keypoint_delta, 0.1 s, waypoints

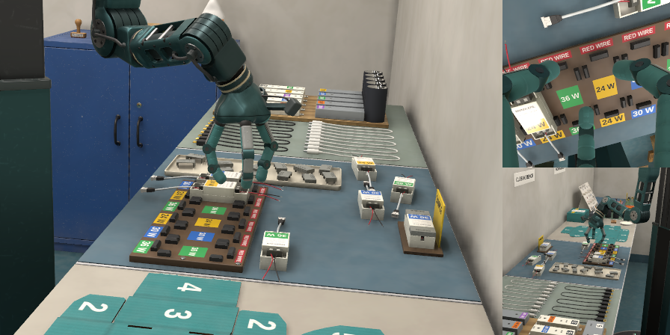R 5 371 1197, 6 99 -14, -78 -4 -62, 62, tips 0 -39 152, 34 20 152, -34 20 153. Base. Camera 462, 1 28 96, 100 -5 0

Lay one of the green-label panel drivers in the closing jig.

R538501425495502502460504597i500500500m500500500 B501500500
